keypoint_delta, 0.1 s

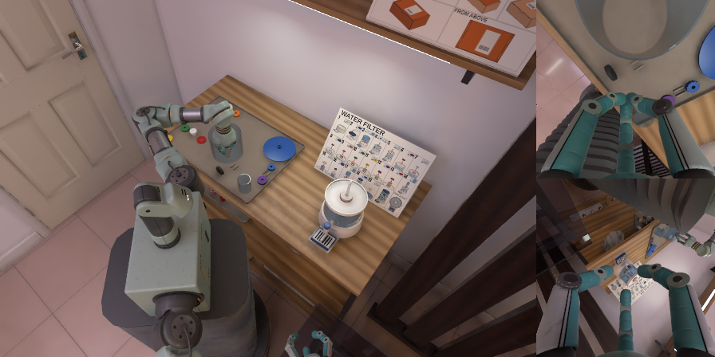R 83 969 183, -8 64 76, -6 -77 64, 40, tips 0 -28 147, 24 14 147, -24 14 147. L -193 1117 948, -4 100 5, 70 0 72, 0, tips 0 8 147, 6 -4 147, -7 -3 147. Base. Camera 1268, -1 81 59, 100 2 0

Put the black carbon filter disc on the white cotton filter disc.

R500500500500503497500497503t500499501i500500500m499500500 L486552475492494549452495503t500517499i516491499m485491499 B500500500
